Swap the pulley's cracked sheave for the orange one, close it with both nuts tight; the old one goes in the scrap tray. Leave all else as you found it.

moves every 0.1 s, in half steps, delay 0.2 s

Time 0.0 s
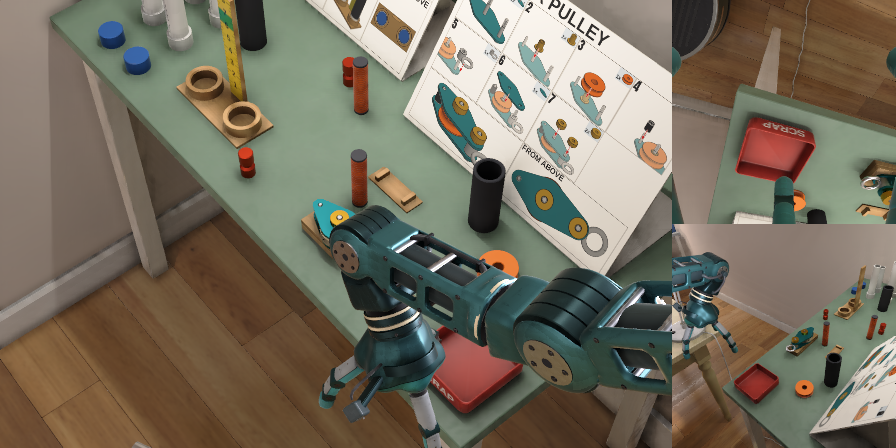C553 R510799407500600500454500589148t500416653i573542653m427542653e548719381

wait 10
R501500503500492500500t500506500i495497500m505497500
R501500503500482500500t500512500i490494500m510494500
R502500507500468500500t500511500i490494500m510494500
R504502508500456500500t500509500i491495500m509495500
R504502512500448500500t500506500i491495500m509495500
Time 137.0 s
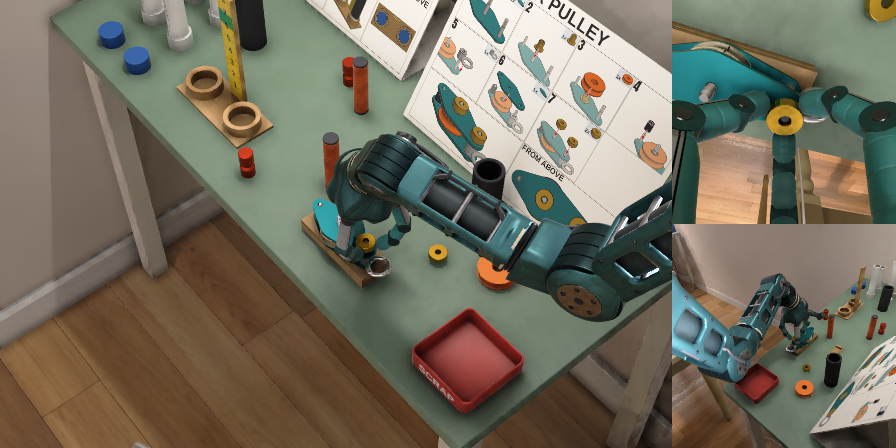C553 R501815478500600500537500407027t500479652i519511652m481511652e564764429

R499500502501602498500t500498501i502501501m498501501
R497498500501602498500t500497501
R498500499500602500500i501501501m498501501
R500498500500602500500t500502500i499499500m502499500
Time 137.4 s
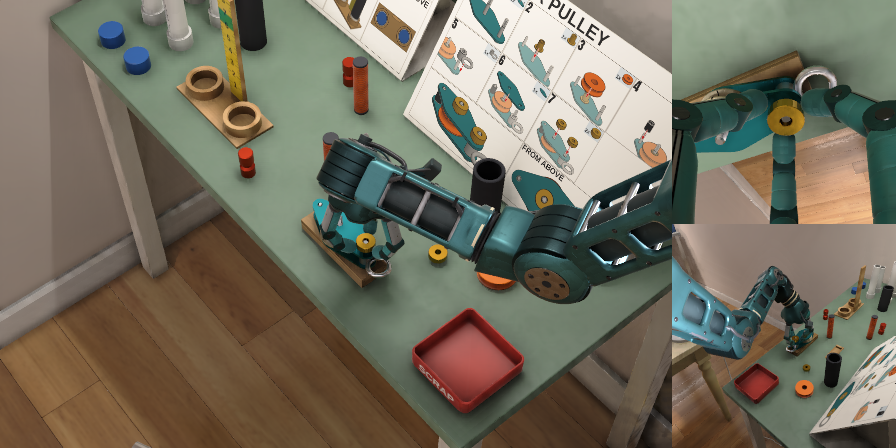C553 R501815478500600500466500406030t500477652i520512652m480511652e554758431

R502500501498602499500t500505500i496498500m504497500
R499498502498598499500
R500498503500582500500t500504500i496498500
R502498501500560500500t500503498i497498498m504498498
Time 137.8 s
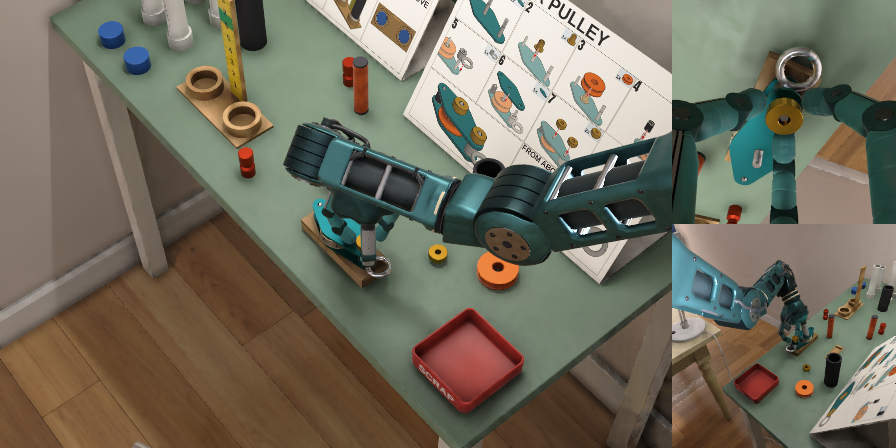C553 R501815478500600500412500452029t500478652i520512652m481511653e543747438

R500500500500530500500t500507497i492495496m508495496
R500500500500506500500i491495495m509495495
R500498500500478500500
R500498500500456500500
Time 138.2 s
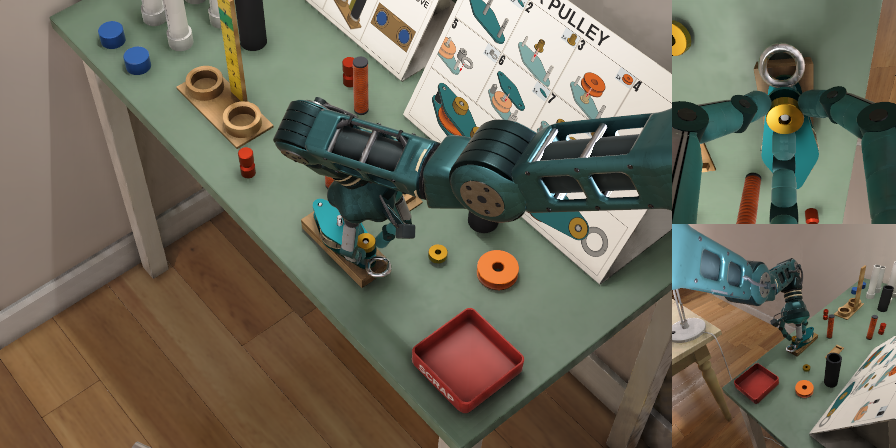C553 R501815478500600500400500494023t500480652i518510652m484510652e538738445

R500500500500430500500
R498500499500410500500
R498498499500400500500t500506497
R500498500500398500500t500507496i490494495m509495495
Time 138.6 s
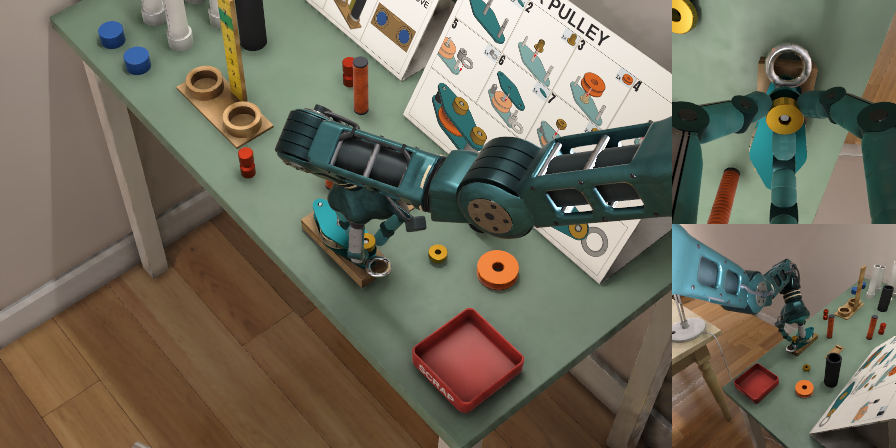C553 R501815478500600500406500467022t500481652i517510651m484509652e541744441

R502500501500398500500t500508496i489494494m511494494
R500500500502398501500t500508496i488493494
R501498498502398501500
R503498500500398500500
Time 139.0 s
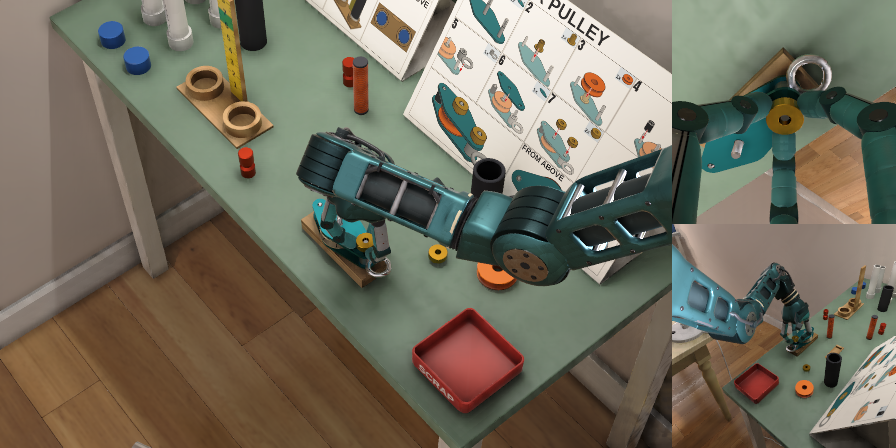C553 R501815478500600499451500413022t500481651i517510651m484509651e551755433

R502500501500398500500
R502500501500402500500
R502498501502418501500
R502498501500440503500
